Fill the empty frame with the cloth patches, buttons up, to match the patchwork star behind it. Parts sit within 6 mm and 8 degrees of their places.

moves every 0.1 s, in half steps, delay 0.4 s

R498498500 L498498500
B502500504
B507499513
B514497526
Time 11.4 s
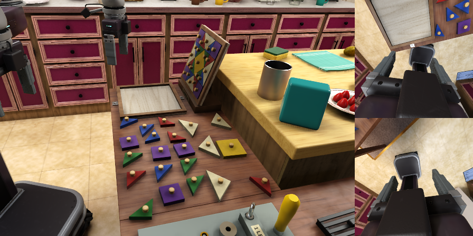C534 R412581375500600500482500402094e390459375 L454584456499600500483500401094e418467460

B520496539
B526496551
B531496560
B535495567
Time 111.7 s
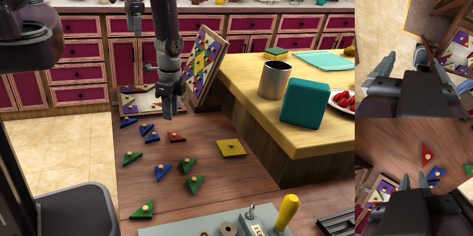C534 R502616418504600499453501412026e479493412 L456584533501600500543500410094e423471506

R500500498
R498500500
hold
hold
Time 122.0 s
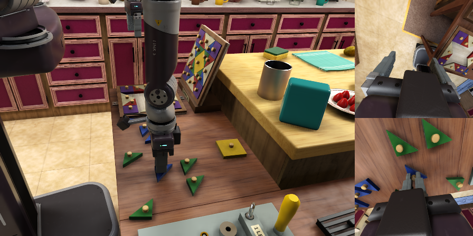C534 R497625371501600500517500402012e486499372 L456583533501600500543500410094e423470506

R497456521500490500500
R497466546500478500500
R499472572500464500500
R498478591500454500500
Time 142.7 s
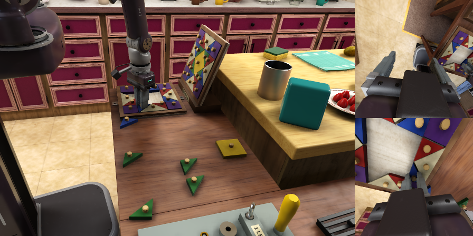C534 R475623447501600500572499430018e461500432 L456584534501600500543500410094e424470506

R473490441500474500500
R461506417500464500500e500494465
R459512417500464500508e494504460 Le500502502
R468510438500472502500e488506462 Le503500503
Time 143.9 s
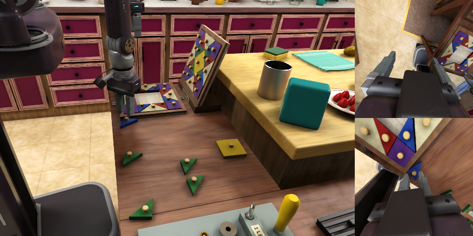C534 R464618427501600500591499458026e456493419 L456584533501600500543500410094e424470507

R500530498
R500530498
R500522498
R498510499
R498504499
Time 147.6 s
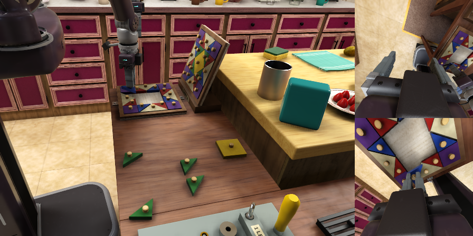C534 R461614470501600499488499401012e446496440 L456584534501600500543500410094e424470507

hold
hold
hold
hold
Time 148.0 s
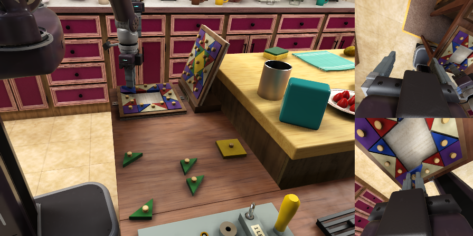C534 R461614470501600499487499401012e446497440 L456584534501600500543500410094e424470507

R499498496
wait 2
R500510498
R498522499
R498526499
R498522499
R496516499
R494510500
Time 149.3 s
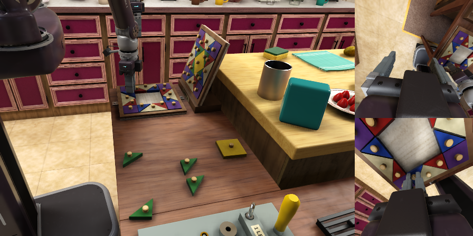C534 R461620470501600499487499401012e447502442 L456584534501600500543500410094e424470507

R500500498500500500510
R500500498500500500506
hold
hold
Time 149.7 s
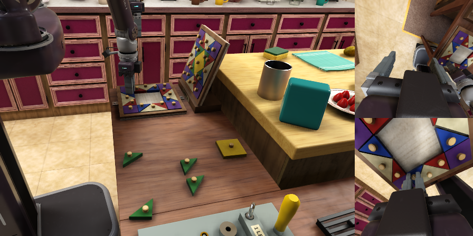C534 R460621471501600499487499401012e446503442 L456584534501600500543500410094e424470507

R499494496
R500474498
R499456494
R504464474500498500500
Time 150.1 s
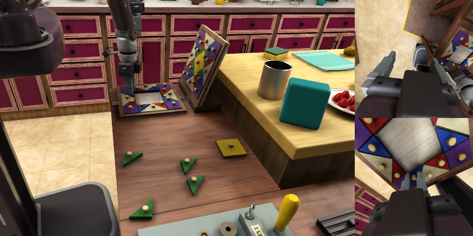C534 R460622471501600499487499401018e446503442 L456584534501600500543500410094e424470507

R510484450
R516496424500496500500
R518498413
R512498441500498500500e510496465 Le500500502
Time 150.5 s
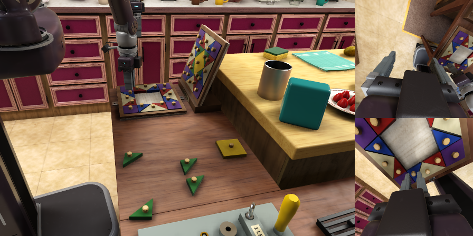C534 R460616470501600500487500401018e446499441 L456584534501600500543500410094e424470507

Re493508473 Le503500503
R499500496e486514479 Le503500503
R500498494498500500508e488512478 Le504500501
R508498459500498500500e500502465
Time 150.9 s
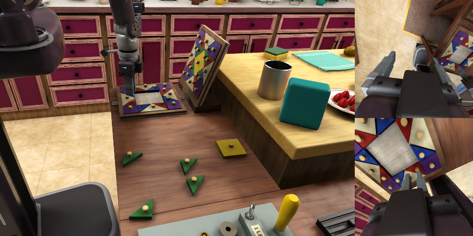C534 R464615454500600500490500401018e450494434 L456584533501600500543500410094e424470507

R517498420500496500500
R521498400500496500500
R522498396500496500500
R522498396500496498500
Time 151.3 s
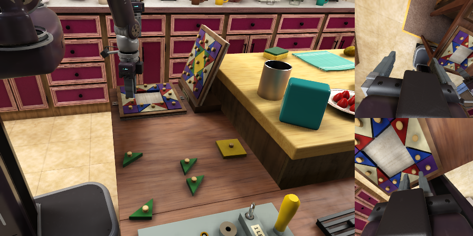C534 R465615452500600499490499400026e447496428 L456584534501600500543500410094e424469507

R522500398498494499500
R520500398
R522498398498496500500
R524498397500494498500e522496431
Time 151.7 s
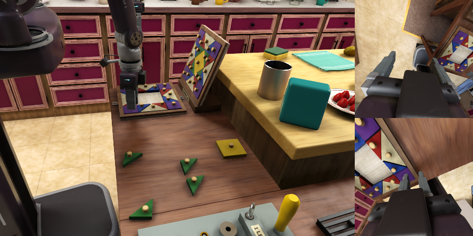C534 R470615431500600500493500400026e452493417 L456583533501600500543500410094e425469507

R522498396e515498426
R522498396498496500500
R522498398498494500500
R524498397
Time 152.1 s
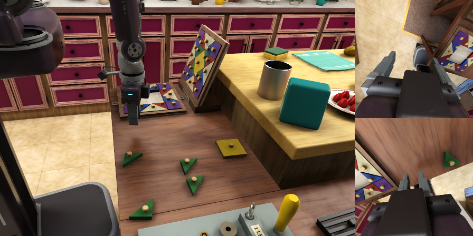C534 R474615408500600500497500400026e459491404 L456584533501600500543500410094e425469507

R524498397498496499500
R524498397498494499500e499508428
R523498395e495510431
R523500395498496500500e496512435 Le500502500
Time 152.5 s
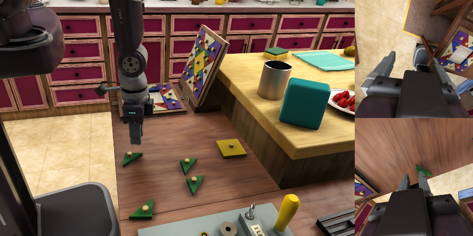C534 R480615383500600500501500400026e465490383 L456584533501600500543500410094e425469507

R524502397498494500500
R521508400
R520512404498496499500
R516510424
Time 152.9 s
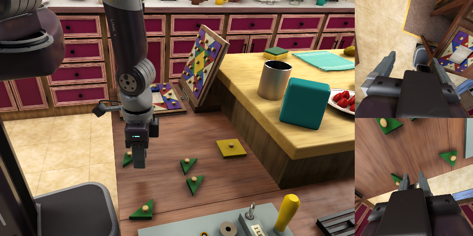C534 R485615364500600500504500400026e465492371 L456583533501600500543500410094e424470507

R512506448
R505502472498498500500
hold
R498500499
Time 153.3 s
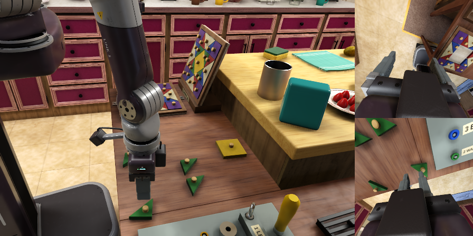C534 R489617343501600501508501400026e465496358 L456583533501600500543500410094e424469507

hold
hold
hold
hold
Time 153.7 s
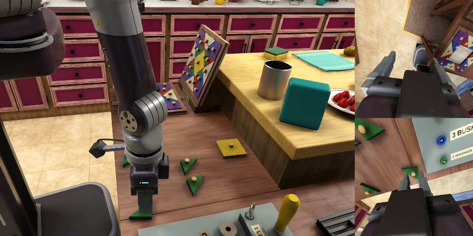C534 R491618338500600500509500400026e466498353 L456583533501600500543500410094e424469507

hold
R499498502
hold
R499498502
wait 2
R496512501 Le508496506
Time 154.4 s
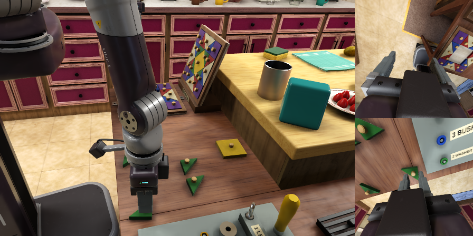C534 R491618338500600500509500400026e466498354 L456583533501600500543500410094e424469507

R497526503
R499528502
R496522501
hold
R498500500
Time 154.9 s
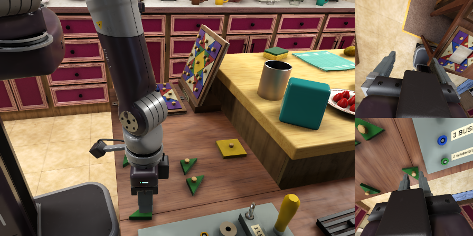C534 R490619338500600500509500400026e466499353 L456583533500600500543500410094e425469507

hold
hold
R498498500500500500474
hold
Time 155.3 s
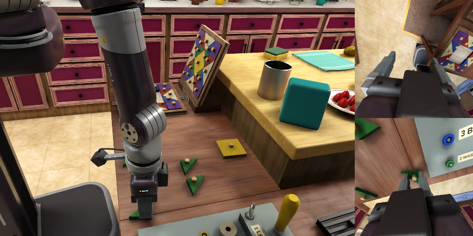C534 R490624338500600500509500400026e468503353 L456583533500600500543500410094e425469508

hold
hold
R498494500
R500474500
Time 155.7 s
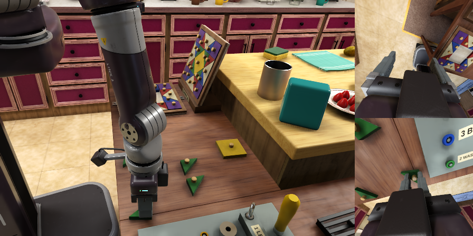C534 R490624338500600500509500400012e468503353 L456583533500600500543500410094e425469508

R499454502
R497454521
R497466544500498500500
R498474568500496500500
R499476589500494500500
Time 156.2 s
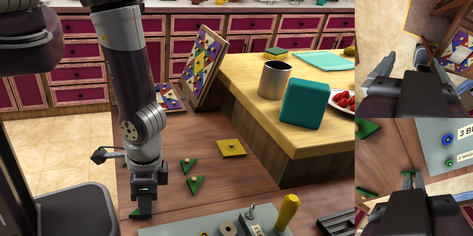C534 R491622338500600500509500400012e467501353 L456583533500600500543500410094e425469508

R498486599502494500500
R498494601502494500500
R496498602
R499498603502496500500
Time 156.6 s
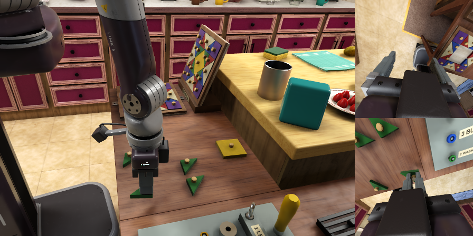C534 R490614347501600499510499401012e466493360 L456583533500600500543500410094e425469508

R497500604502494500500
R497500604502494500500
R499498603504494499500
R499498603504494501500
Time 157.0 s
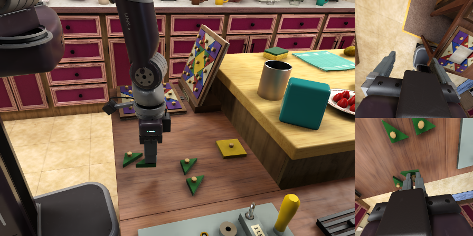C534 R490612369501600498514498401012e468490374 L456583533500600500543500410094e425469508

R496500602502494501500
R499500603502494500500
R499500603502494500500
R499500603502494500500
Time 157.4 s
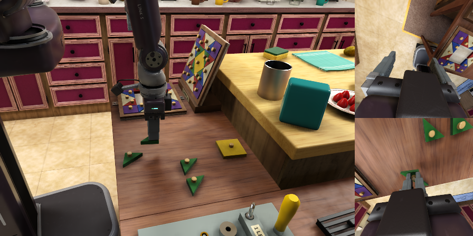C534 R490612395501600498519498402012e468490394 L456583533501600500543500410094e425469507

R499500603502494500500
R498500601502494501500
R498500601504494501500
R498502601504496499500e486526551 Le500502502
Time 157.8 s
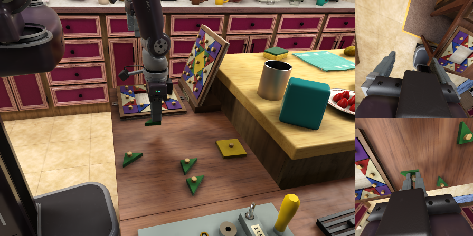C534 R490612417501600498523498403012e466491409 L456583533501600500543500410094e425469507

R500506599502496500500
R500508593502494500500
R499506572
R500504549502498500500
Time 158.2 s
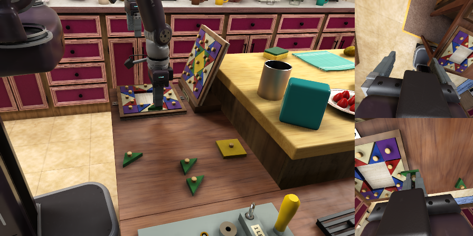C534 R490612437501600499527499404012e464494418 L456583533501600500543500410094e425469507

R500502525
hold
R500500498
R500500498
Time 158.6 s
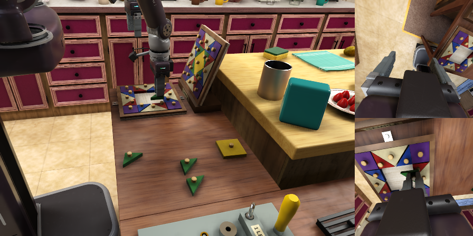C534 R490614457501600499530499405012e462500429 L456584534501600500543500410094e425469507

hold
hold
hold
hold
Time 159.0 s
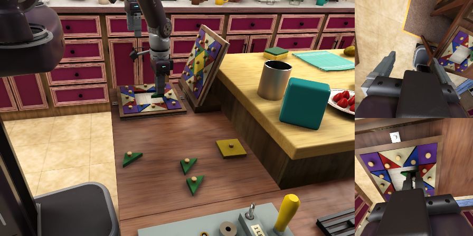C534 R490614460501600499530499405012e461501430 L456583533501600500543500410094e425469507

hold
R499498496
hold
R499500496
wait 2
R498510499
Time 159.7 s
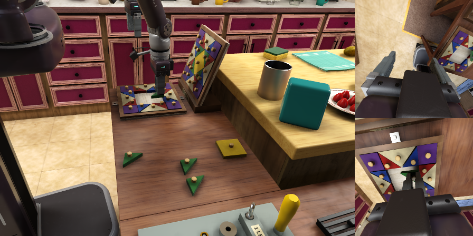C534 R490614460501600499530499405012e461502430 L456584534501600500543500410094e425469507

R496522499
R498526500
R500522498
R501516496
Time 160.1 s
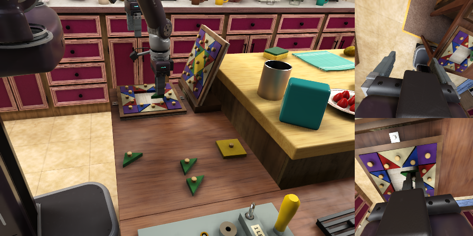C534 R490615460501600499530499405012e462502430 L456584533501600500543500410094e425469507

R505510495
R505506495
R501504496
hold
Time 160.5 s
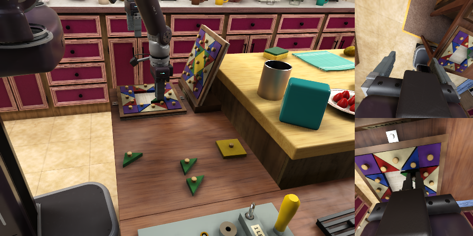C534 R490621460501600499530499405012e462506431 L456584534501600500543500410094e425469507

hold
R498498499500500500510
R498498499500500502506
hold
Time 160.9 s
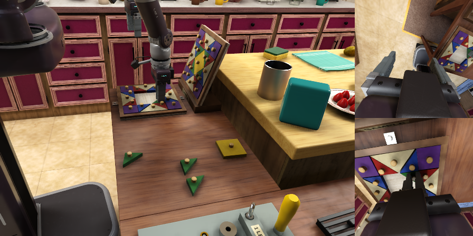C534 R491622459501600499530499405012e463508431 L456583533501600500543500410094e425469507

hold
R500494498
R500474498
R501456496
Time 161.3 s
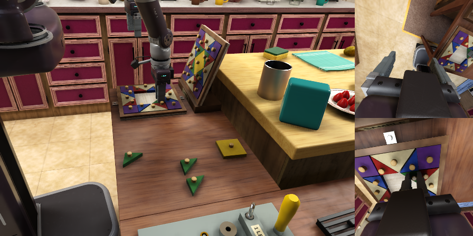C534 R490622459500600500530499405018e463508431 L456584534501600500543500410094e425469507

R505464478
R511480454
R520492429
R525498411500498500508
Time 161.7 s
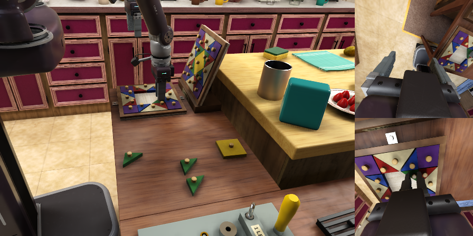C534 R491618459500600500530500405018e463506431 L456584534501600500543500410094e425469507

R526500405
R526498405
R526498405
R526498405498498499500
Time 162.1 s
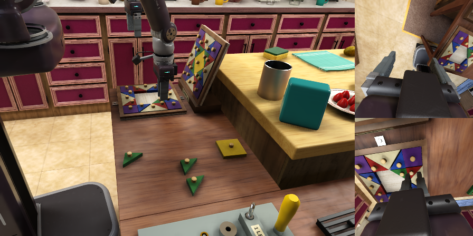C534 R494615448500600500530500405018e465500425 L456584534501600500543500410094e425469507

R526498405
R528498404e516502440 Le502502501
R527500403
R526500405498498500500
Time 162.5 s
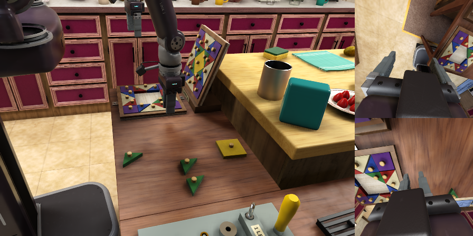C534 R500615427500600500531500405026e470497413 L456583533501600500543500410094e425469508

R526500405
R528504406
R527508409500498498500
R524510414
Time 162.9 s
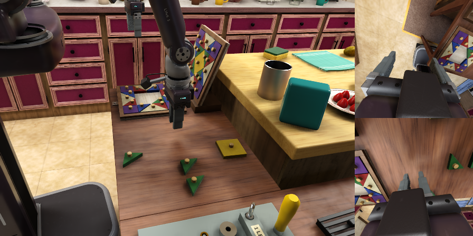C534 R506615406500600500532500405026e474497400 L456583533501600500543500410094e425469508

R518510432
R511506454
R506502476
R502500493
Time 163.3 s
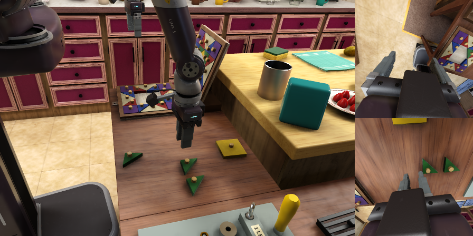C534 R512616386500600501534501406026e478498387 L456583533501600500543500410094e425469508

R500500500
hold
hold
hold
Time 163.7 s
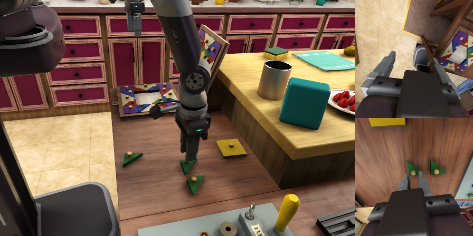C534 R515618378501600500534500406026e479501380 L456583533501600500543500410094e425469508

hold
R498498500
R499498502
hold
R498498500
hold
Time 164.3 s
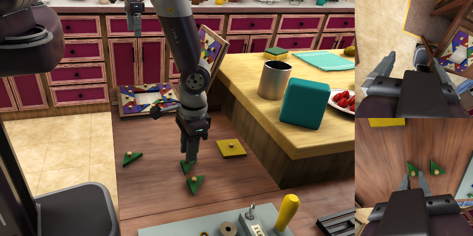C534 R515618378501600500534500406026e479501380 L456583533501600500543500410094e425469508

hold
R496512501
R496526501
R496528501
R498522500
R498510499
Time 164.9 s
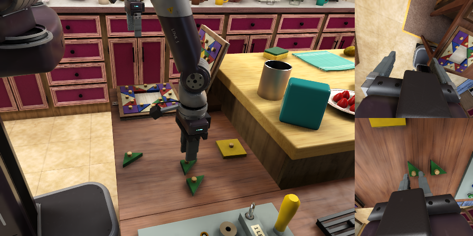C534 R515618378501600500534500406026e480502380 L456583533501600500543500410094e425469508

R496502499
hold
hold
R500498500500500500474
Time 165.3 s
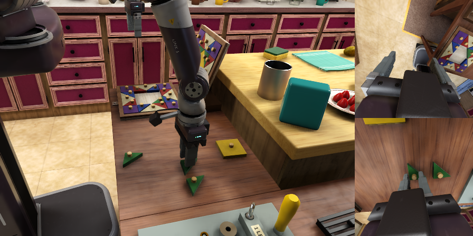C534 R515624378501600500534500406026e481506380 L456583533501600500543500410094e425469508

hold
hold
hold
R498494500
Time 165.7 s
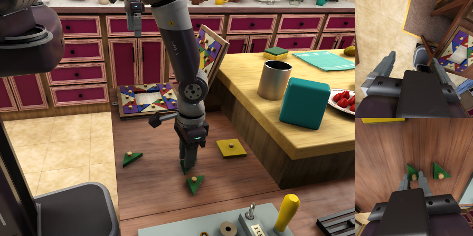C534 R514624378501600500534500406026e481506380 L456583533501600500543500410094e425469508

R498474500
R497454503
R493456520500508500500
R486466543500520500500
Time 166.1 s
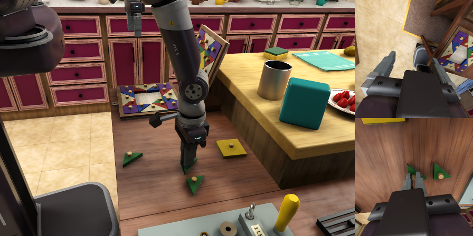C534 R515624378501600500534500406012e481506380 L456583533501600500543500410094e425469508

R478472567500532502500
R472476587500540502500
R468486596500544500500
R469494600502546500500e478498561 Le500502502
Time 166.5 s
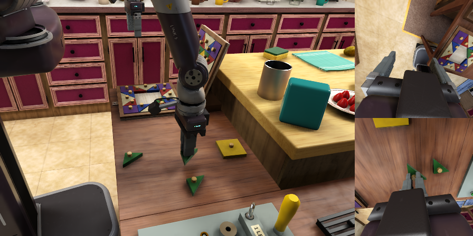C534 R513615383501600499527499404012e478498384 L456583533501600500543500410094e425469508

R469498600502546500500
R467498601502546501500
R467498601502546501500
R470500602502546500500
